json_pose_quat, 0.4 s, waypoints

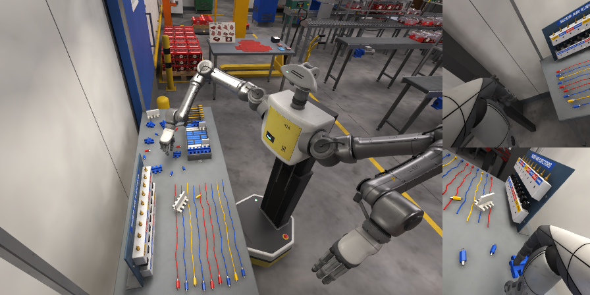R 575 -429 106, 3 4 -100, 77 64 4, 17, tips 15 27 134, 16 74 135, 7 47 80, -11 43 71. L 405 538 404, 0 0 -100, -100 0 0, 104, tips 9 10 133, 25 -112 135, 6 -113 135, -11 -113 131. Base. Camera 844 563 1066, -41 -61 -68, -86 51 5
{"right": {"position": [0.575, -0.429, 0.106], "rotation": [0.004, 0.424, 0.905, 0.023], "gripper": 0.017, "thumb": [0.015, 0.027, 0.134], "index": [0.016, 0.074, 0.135], "middle": [0.007, 0.047, 0.080], "ring": [-0.011, 0.043, 0.071]}, "left": {"position": [0.405, 0.538, 0.404], "rotation": [0.000, 0.707, -0.707, 0.001], "gripper": 0.104, "thumb": [0.009, 0.010, 0.133], "index": [0.025, -0.112, 0.135], "middle": [0.006, -0.113, 0.135], "ring": [-0.011, -0.113, 0.131]}, "base": [0.000, 0.000, 0.000]}

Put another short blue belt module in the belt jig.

{"right": {"position": [0.596, -0.520, 0.094], "rotation": [0.005, 0.554, 0.832, 0.014], "gripper": 0.018, "thumb": [0.014, 0.027, 0.134], "index": [0.017, 0.074, 0.135]}, "left": {"position": [0.404, 0.538, 0.404]}}
